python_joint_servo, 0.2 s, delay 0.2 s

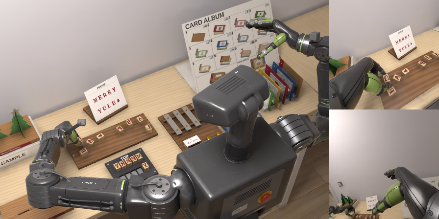R joints 16 52 48 128 97 -76 54, 359 -311 1271, 38 84 -40, 89 -22 40, 96, tips 15 -12 123, 21 106 124, 4 106 125, -13 107 122, -28 104 102. L joints 84 55 -110 83 103 -22 20, 575 251 869, -4 -42 -90, -99 11 0, 10, tips 15 -29 124, 15 -64 125, 7 -44 66, -10 -41 59, -21 -40 53. Torso joints 430. Base. Camera -596 601 2373, 57 -35 -75, -50 -86 2
right.servo_j([0.278, 0.910, 0.830, 2.236, 1.693, -1.332, 0.934])
right.gripper.move(0.096)
right.move_thumb(0.015, -0.012, 0.123)
right.move_index(0.021, 0.106, 0.124)
right.move_middle(0.004, 0.106, 0.125)
right.move_ring(-0.013, 0.107, 0.122)
right.move_little(-0.028, 0.104, 0.102)
left.servo_j([1.470, 0.959, -1.918, 1.444, 1.801, -0.382, 0.350])
left.gripper.move(0.010)
left.move_thumb(0.015, -0.029, 0.124)
left.move_index(0.015, -0.064, 0.125)
left.move_middle(0.007, -0.044, 0.066)
left.move_ring(-0.010, -0.041, 0.059)
left.move_little(-0.021, -0.040, 0.053)
torso.move(0.430)
base.move(0.000, 0.000, 0.000)

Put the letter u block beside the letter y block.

left.servo_j([1.334, 0.951, -1.689, 1.435, 2.130, -0.684, -0.332])
left.gripper.move(0.000)
left.move_thumb(0.016, -0.040, 0.121)
left.move_index(0.017, -0.053, 0.122)
left.move_middle(0.007, -0.044, 0.063)
left.move_ring(-0.010, -0.042, 0.057)
left.move_little(-0.021, -0.041, 0.051)
